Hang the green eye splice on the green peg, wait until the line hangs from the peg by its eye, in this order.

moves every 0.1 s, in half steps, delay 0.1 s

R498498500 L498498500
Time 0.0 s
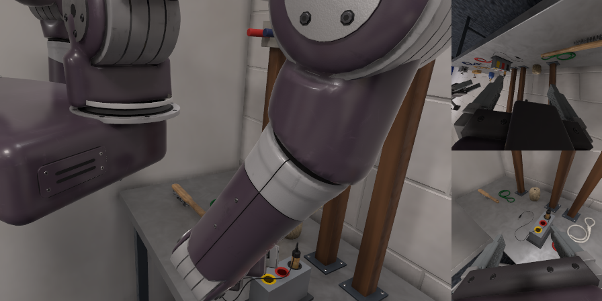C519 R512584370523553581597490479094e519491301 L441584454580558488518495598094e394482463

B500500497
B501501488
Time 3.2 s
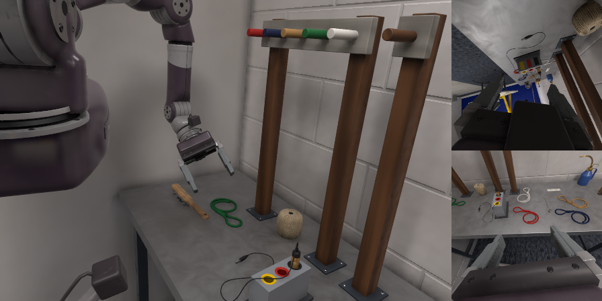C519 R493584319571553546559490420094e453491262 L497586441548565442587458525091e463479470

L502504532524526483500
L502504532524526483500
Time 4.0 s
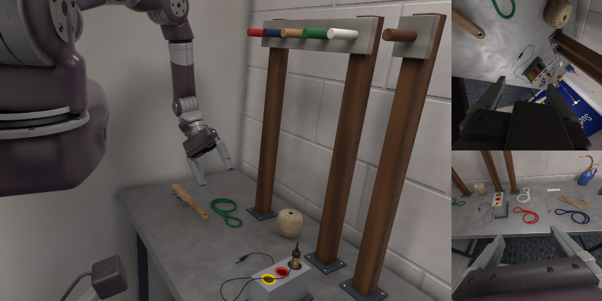C519 R493584319571553546559490420094e453491262 L498588455544572446573436474086e461480473

L502508532522528485500
L502508532522528485500
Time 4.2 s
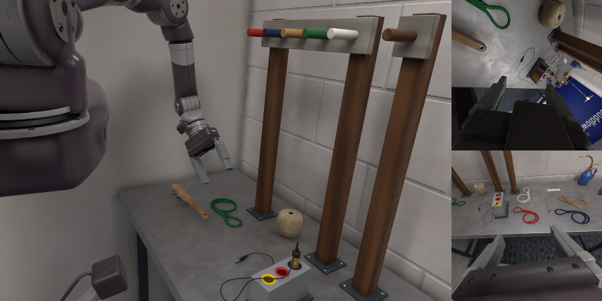C519 R493584319571553546559490420094e453491262 L498589458543574447565435461082e460480474

L500508530522528485500
L502510531522528485496
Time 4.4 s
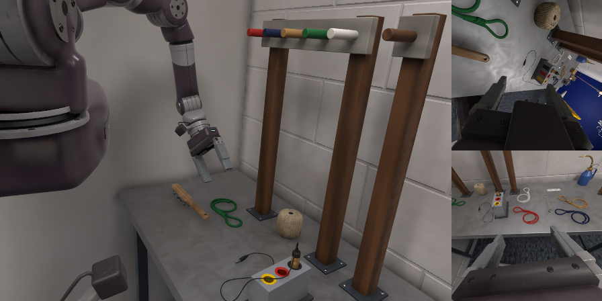C519 R493584319571553546559490420094e453491262 L498590462541575449557435450082e460481475

L502510531522530485500
L502510531520530486500
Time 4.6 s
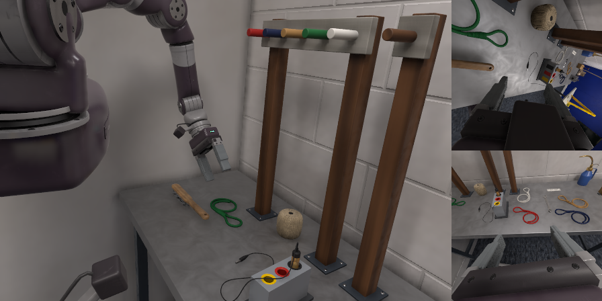C519 R493584319571553546559490420094e453491262 L499591465540577450546436439078e460482475

L502512531520528486500
L502512531520528486496
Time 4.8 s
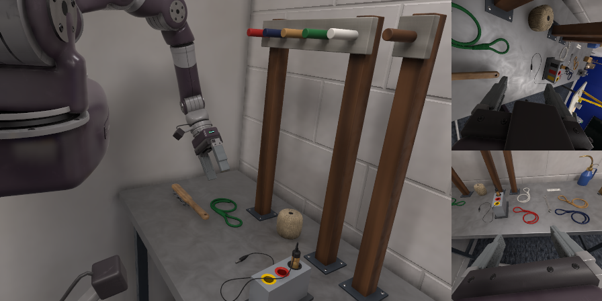C519 R493584319571553546559490420094e453491262 L499593468539578452536439430078e460484476

L502512531522530487500
L501514528522532487500
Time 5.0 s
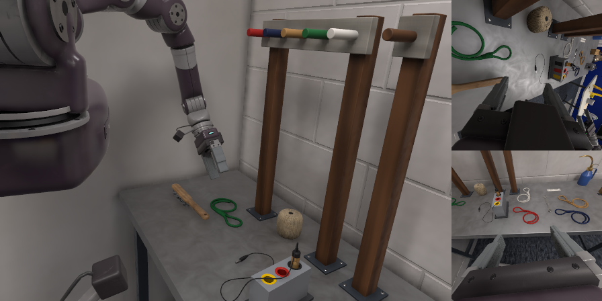C519 R493584319571553546559490420094e453491262 L500594471538580453524443422074e459485477

L502514529520532486500
L502516529520530488496
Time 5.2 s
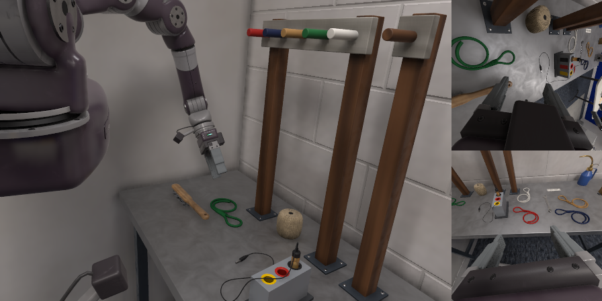C519 R493584319571553546559490420094e453491262 L500596474536581455512448416074e459487477

L503518527520530488500
L503518525520532488500
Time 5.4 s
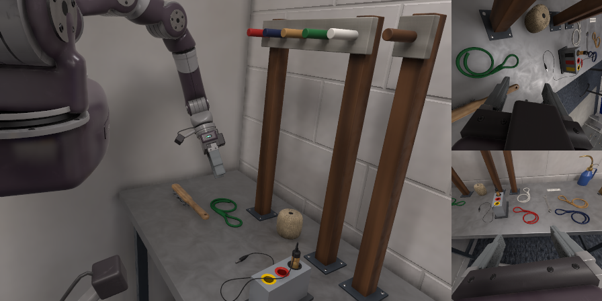C519 R493584319571553546559490420094e453491262 L500598477535583456500453412070e460489477

L503520525520532488500
L501522522520532488497
